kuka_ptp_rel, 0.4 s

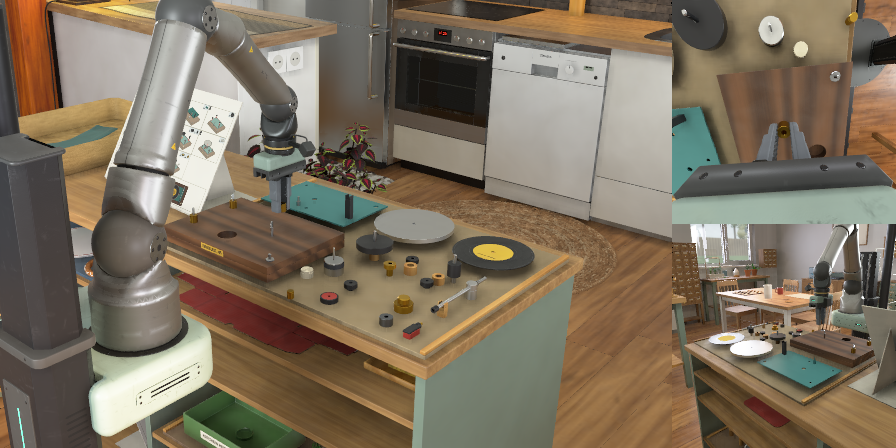R joints -20 27 -5 104 3 49 104, 522 141 125, 0 0 -100, -100 0 0, 16. Torso joints 507. Base. Camera -681 -1052 784, 70 60 -38, 66 -75 1

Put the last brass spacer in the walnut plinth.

PTP_REL {A1 -2.41, A2 0.40, A3 0.32, A4 -0.09, A5 -0.15, A6 -0.33, A7 2.79}
GRIP(12.3)
